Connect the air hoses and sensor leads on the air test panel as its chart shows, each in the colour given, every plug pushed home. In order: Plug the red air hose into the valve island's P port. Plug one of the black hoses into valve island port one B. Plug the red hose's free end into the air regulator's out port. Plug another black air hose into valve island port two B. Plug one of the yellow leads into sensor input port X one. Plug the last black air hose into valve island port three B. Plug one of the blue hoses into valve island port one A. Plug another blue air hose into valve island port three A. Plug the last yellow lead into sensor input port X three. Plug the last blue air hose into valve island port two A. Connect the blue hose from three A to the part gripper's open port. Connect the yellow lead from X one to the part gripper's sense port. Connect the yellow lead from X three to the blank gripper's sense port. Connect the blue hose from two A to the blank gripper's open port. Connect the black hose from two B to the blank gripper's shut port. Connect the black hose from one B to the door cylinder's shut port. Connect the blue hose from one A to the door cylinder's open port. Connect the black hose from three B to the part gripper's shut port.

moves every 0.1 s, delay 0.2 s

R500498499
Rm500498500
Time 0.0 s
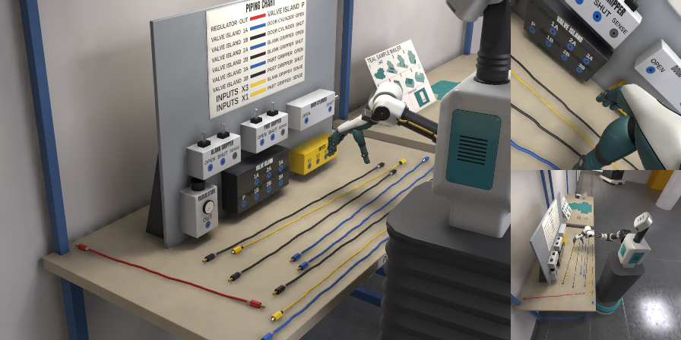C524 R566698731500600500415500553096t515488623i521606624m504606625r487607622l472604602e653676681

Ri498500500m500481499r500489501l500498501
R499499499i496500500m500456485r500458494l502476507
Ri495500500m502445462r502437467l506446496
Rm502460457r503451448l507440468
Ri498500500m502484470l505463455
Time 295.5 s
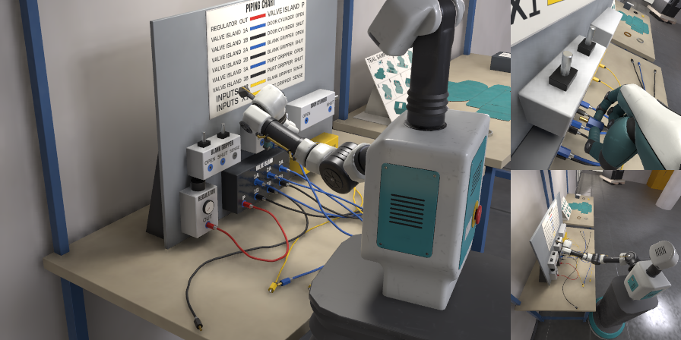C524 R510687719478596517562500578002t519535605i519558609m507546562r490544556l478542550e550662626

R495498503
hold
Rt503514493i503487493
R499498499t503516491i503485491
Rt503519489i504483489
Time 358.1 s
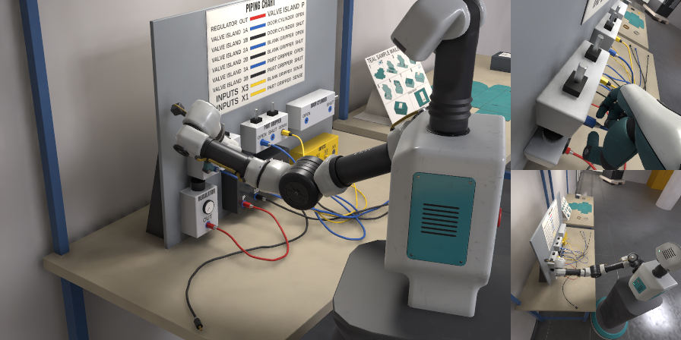C524 R472683673483598514563500578012t517528606i517566608m506544574r490542564l478540558e525659599

R501487474499483501500r500499501
R498492471499481501500l500499501
R497495469499479501500
R496498468499479501500
R497498469499479501500
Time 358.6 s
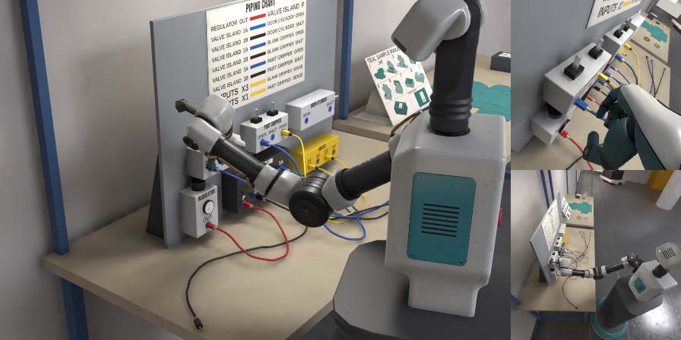C524 R472678662478597508542502591012t517528606i517566608m506544574r490540566l479539559e531668596

R497499470499479501500
R497502471499478501500
R496505471499478501500
R496508473499478502500
R497512474499479502500
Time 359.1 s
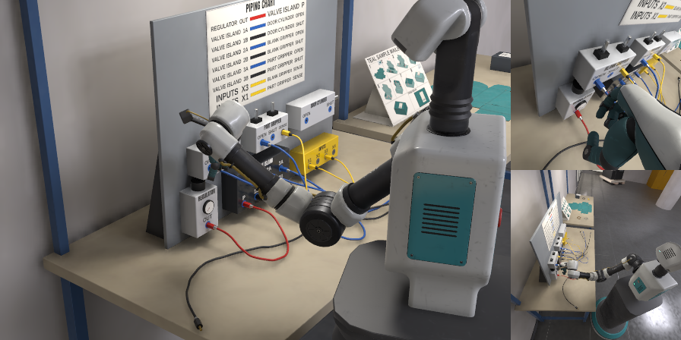C524 R470678648475597498507504600012t517528606i517566608m507544574r490540566l478539560e536677590

R497516475499479501500
R497518475499479501500
R497518476498478502500
R498518476498478502500
R497518477499478502500
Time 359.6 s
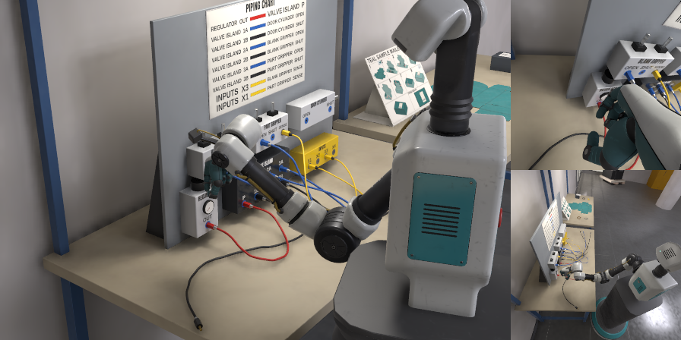C524 R469686636476596488472505596012t517528606i517566608m507544574r490540566l478539560e543684585

R497518476499479501500
R497518476499479502500
R497518476499479502500
R497519476499478502500
R497518476499478501500
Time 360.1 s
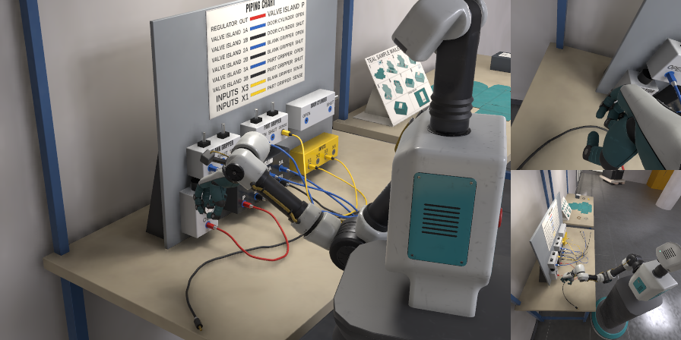C524 R467695624480595478440506580012t517528606i517566608m507544574r490540566l478539560e552689583

R497518476499479501500
R497518476499479502500
R497518476499479502500
R497518476499479502500
R496518476499478501500
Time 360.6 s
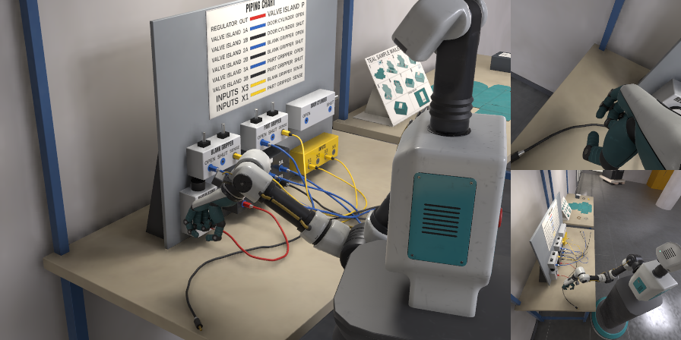C524 R466705613487595471416505554012t517528606i517566608m507544574r490540566l478539560e557692582

R497519476499479501500
R496518476499479502500
R497519476499479502500
R497518476499478502500
R497518476499479501500
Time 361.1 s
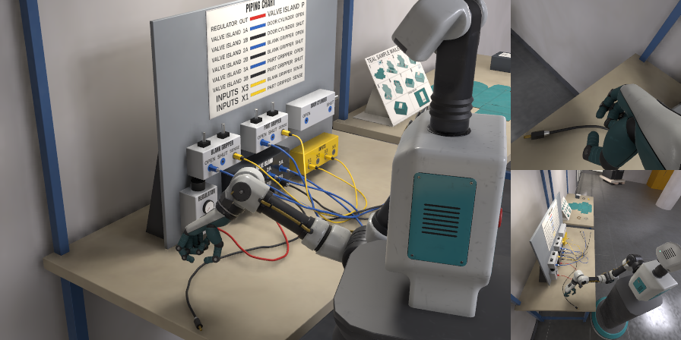C524 R464714602496594466402503521012t517528606i517566608m507544574r490540566l478539560e558693580

R496518476499479501500
R496518475499479501500
R497517477499479502500
R498515479499481501500
R498513482499484501500
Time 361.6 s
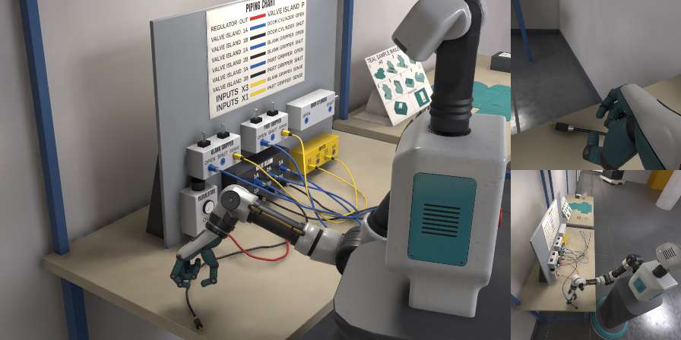C524 R463724591506594465401502486012t517528606i517566608m507544574r490540566l478539560e554692578

R498509486500489501500
R499506490500493501500
R500502494500496501500
hold
hold
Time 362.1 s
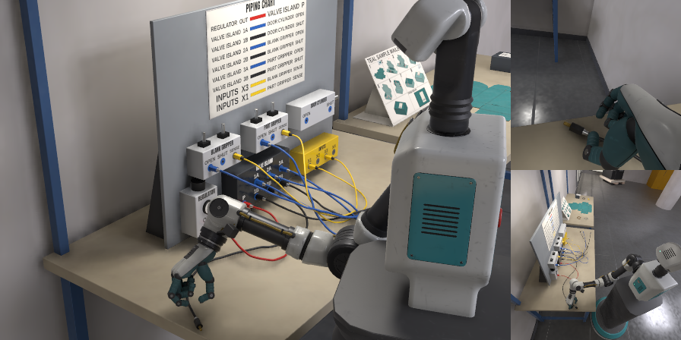C524 R462729584512593466406500465012t517528606i517566608m507544574r490540566l478539560e549690576

hold
hold
hold
R500498499
hold
hold
R500499499
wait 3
R502502496
R503507493500501499500
R505514489500502499500
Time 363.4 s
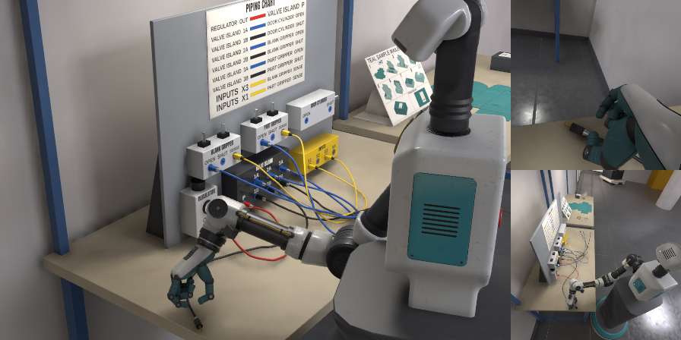C524 R462730584512593466406500465012t517528606i517566608m507544574r490540566l478539560e549690576

R505517487500503500500
R505518489
R504516492501502500500
R502511495
R501507497
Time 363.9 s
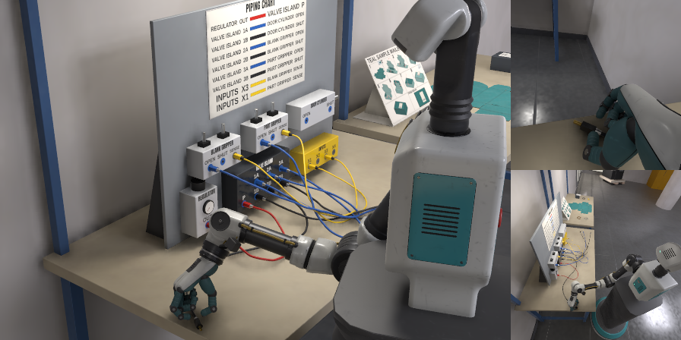C524 R464737580512593466405500467012t517528606i517566608m507544574r490540566l478539560e552692572

R501503498500500500500
hold
hold
Rt500505500i500495500
hold
Ri501495500
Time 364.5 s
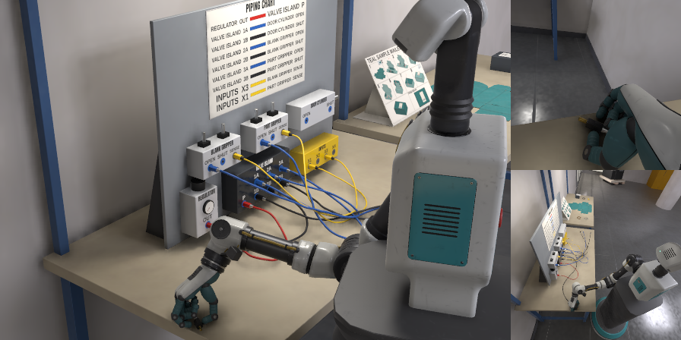C524 R464740579512593466405500468011t517528606i518566608m507544574r490540566l478539560e552692571

Ri501495500
Ri500500501
Rt500506497i501492496m500500499r500500499l501500499
Rt502516491i503484490m500500497r500500497l501500497
Rt503522486i505478484
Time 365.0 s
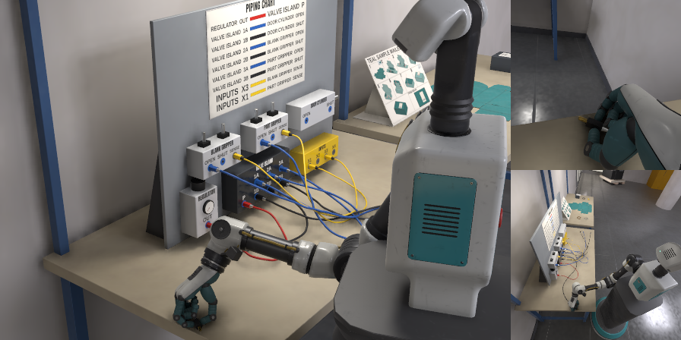C524 R464740579512593466405500468004t518532606i518560608m507544574r490540566l478539560e552692571

Ri505480486m500500497r500500497l501500497
Rt503523486i504479487m500500497r500500497l501500497
Rt502520489i504482490m500500497
R500499499t502518490m500500497r500500497l500500498
Rt502520487i504480487m500500497l500500498
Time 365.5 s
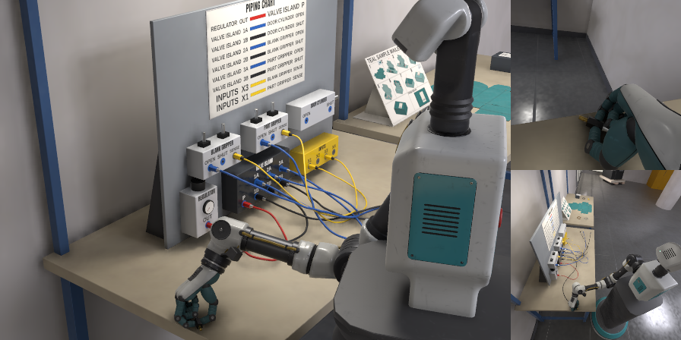C524 R464740579512593466405500468001t518535605i519558606m507544570r490540562l479539556e552692571

Rt503523484i505478485m500500497r500501497l500501498
R500498499t503523485m500500497
R500495499m500500497l500501499
R500490499t503521486i505479486m500501498r499501499l500501499
R501484500500501500500t502517489i503483490m500501498r499501498l500501498
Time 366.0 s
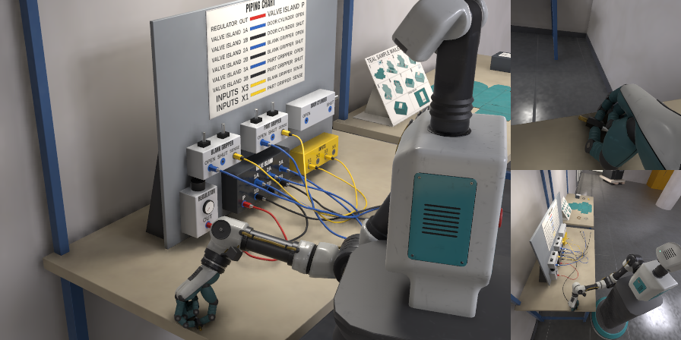C524 R464740579512593466405500468001t518535605i519558607m507544565r490540558l479540552e552692571

R502478502500504500500t502513492i503486493m500501498
R503473504500508500500t501510494i502490495m500501498r500501498l500501499
R503469507500512500500m500501499r500502499
R504467510500515499500
R505468514500518499500
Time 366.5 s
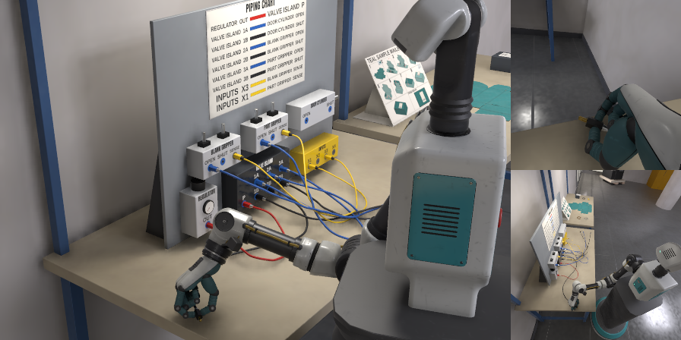C524 R465733580510593465404501473002t518535606i518558607m507545562r490541556l478541550e554693571

R506469517500520499500m500500501
R507471519500521499500
R508473521500521499500
R509474524500521499500
R509476525500521499500
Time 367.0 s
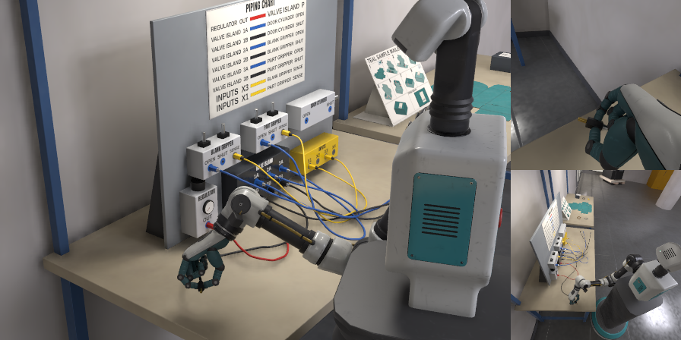C524 R467719587501593464400502503002t517534606i520558607m507546562r490543555l478542550e559695571

R509477526500521499500
R509477526500522499500
R509477526500522499500
R509477526501522499500
R510476526501521499500
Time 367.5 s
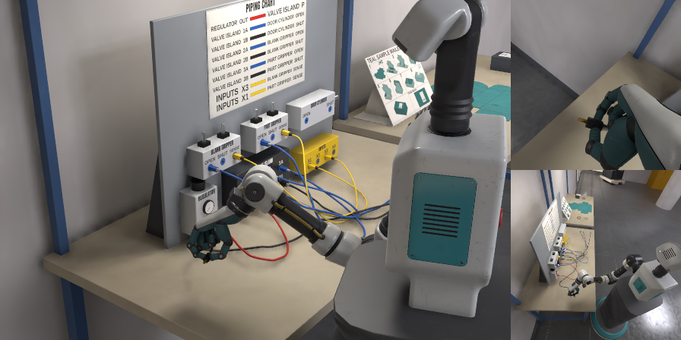C524 R470708599489593465407503537002t517534606i520558607m507546562r490543555l478542550e563695576

R510476525500521499500
R509476526500521499500
R509477525500521499500
R509477525501521499500
R509477525500522499500t503511494r500500501
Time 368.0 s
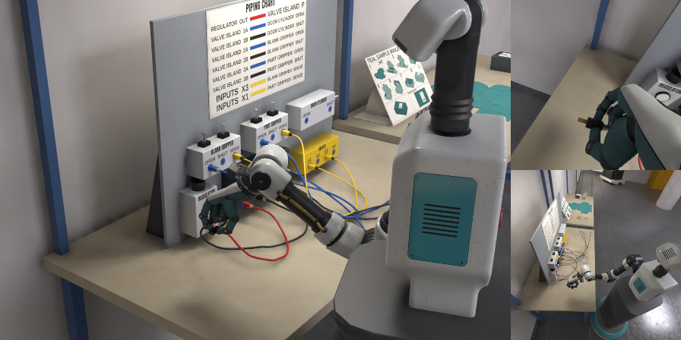C524 R474697613479593471426504567002t517535606i520558607m507546562r490543555l478542550e564694581

R509476526500522499500t503512493i501489495
R509476526500522499500
R509477526501521498500t503511494i501490496
R509478526501521498500t503512493i502489495
R509480527500521499500
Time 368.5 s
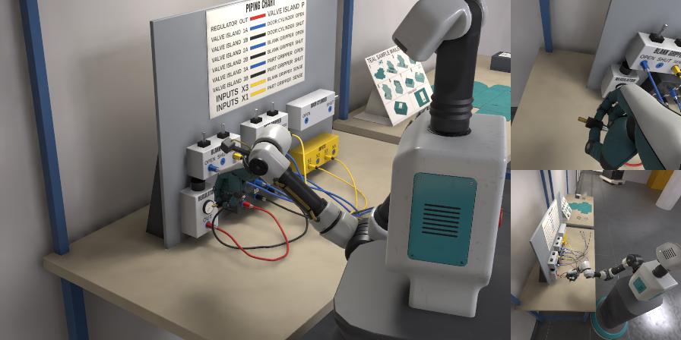C524 R478686626471593480455505589002t518534606i519558607m507546562r490543556l478542550e560691587

R510483527500521499500t502511494i501490495
R511487529500522499500
R511491530501522499500
R511494532500522499500
R511496532500521499500
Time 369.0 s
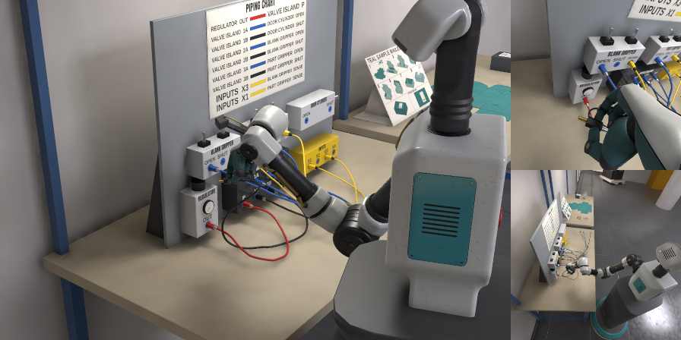C524 R482678640467594490488506599002t519534606i518558607m507546562r490543556l478542550e554686594

R511497532500521499500
R512499532501521499500
R512499532501522499500
R512500532501522499500
R510501530500521499500
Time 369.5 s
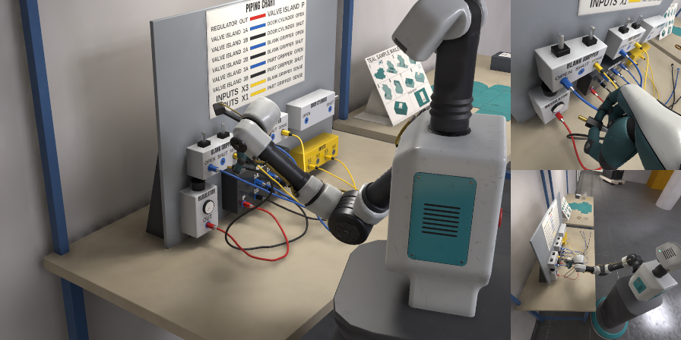C524 R487677656467594502523506597002t519534606i518558607m507546562r490543556l478542550e553681601

R508504529500519499500
R503507526500516499500
R498510524501513499500
R492511520501509499500
R487512518
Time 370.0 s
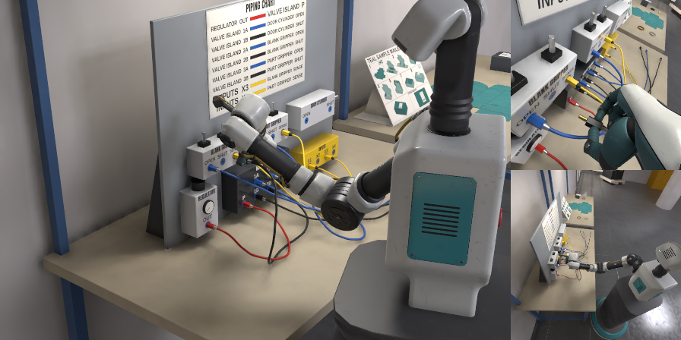C524 R491680672471595512553506584003t519534606i518558607m507546562r490543556l478542550e549675607

R484511514500502500500t501513493i502489495
R485509511t501515491i503487493
R488506507t501518489i503485491
R492504505t502520487i504483489
R496502502t501516491i503486492r500501499
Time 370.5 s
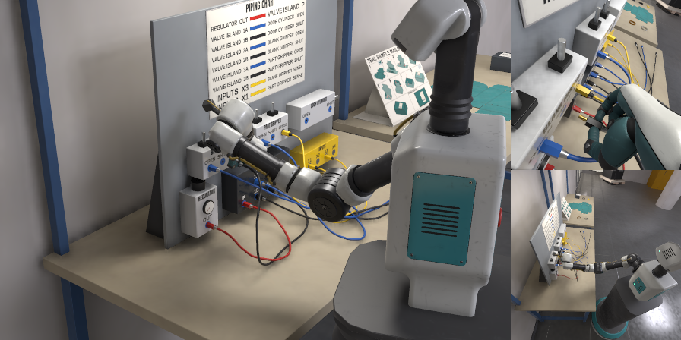C524 R485686681473595514561505579002t519534606i518558607m507546562r490543556l478542550e541670607

Rt501511494i502490495
Ri502491496
Rt501511494
R500498499i501490495
hold
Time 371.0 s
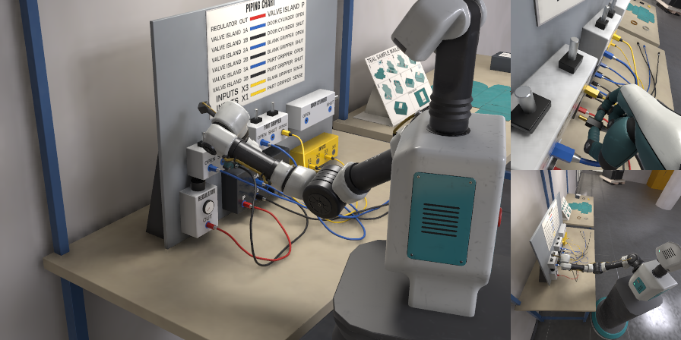C524 R483688682473595514561505579002t519534606i519558607m507546562r490544555l478542550e539668606

hold
hold
hold
hold
R501497498
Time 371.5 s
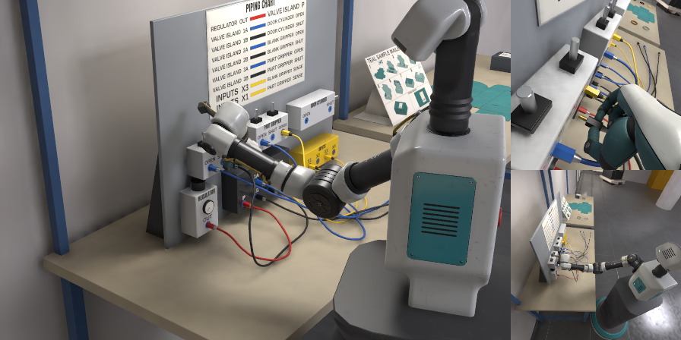C524 R483688682473595514560505579002t519534606i518558607m507546562r490544555l478542550e539668606

hold
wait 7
R500498501501497502500
R499499502502495503500
R497499504502495503500
R495497504
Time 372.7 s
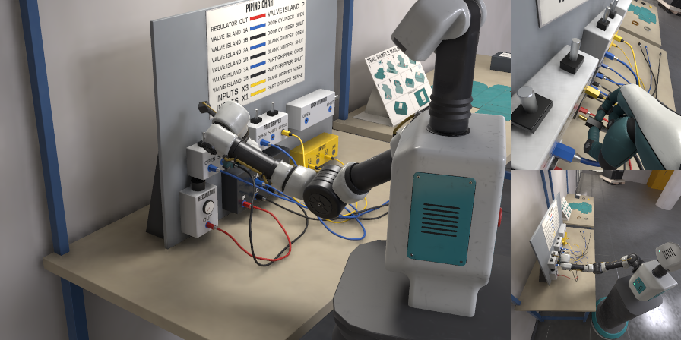C524 R483687683472595514559505581002t519534606i518558607m507546562r490544555l478542550e540668606

R494497504
R494497503
hold
Rt500512494i502489494
Rt501514492i503486492
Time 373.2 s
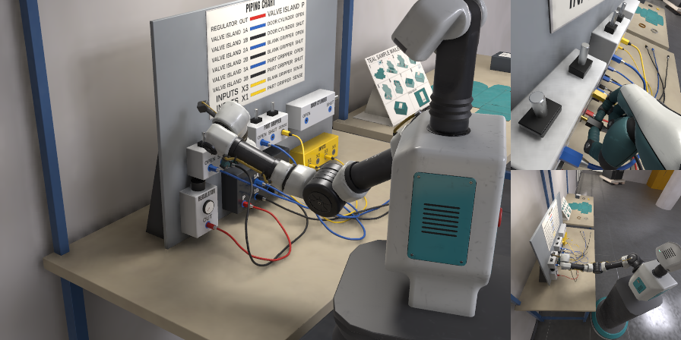C524 R480687685470594515556505583002t519534606i518558607m507546562r490544555l478542550e539667607

Rt501517490i503484490
R499498499t502519488i504482488
R498498499t502522486i504479486
R495498500500501500500t502523485i504478485
R493497500t503524484i505477484
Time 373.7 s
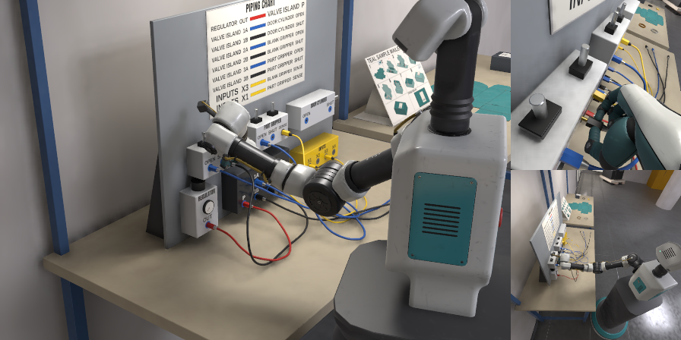C524 R480688685469594515556505583002t518535605i519558607m507546562r490544555l478542550e539667607

R491497501500501500500
R491498501500501500500
R490497501
R489497501501501501500
R489498501
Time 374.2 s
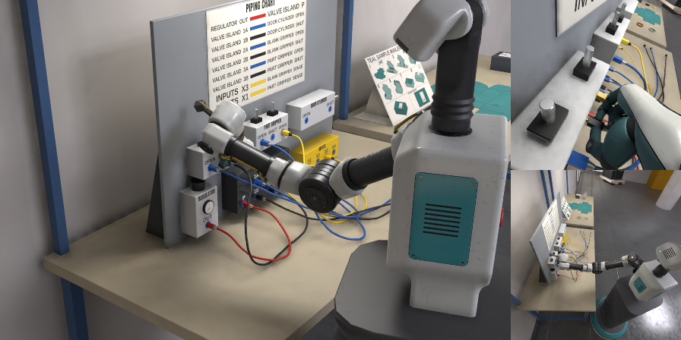C524 R479687686470594515558505581001t517536605i518558607m507546562r490544555l478542550e536665607

R488498501500501501500
R489497500500501500500
hold
hold
hold
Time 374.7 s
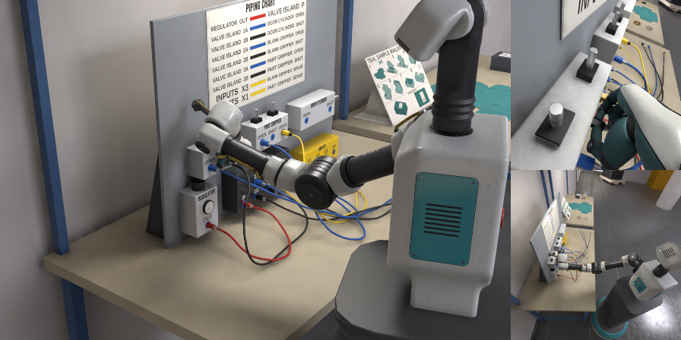C524 R477688687471594516561505579000t516537604i518559608m507546562r490544555l478542550e534663606

R495497497
R497498496
R500498496
R502498495
R502498495
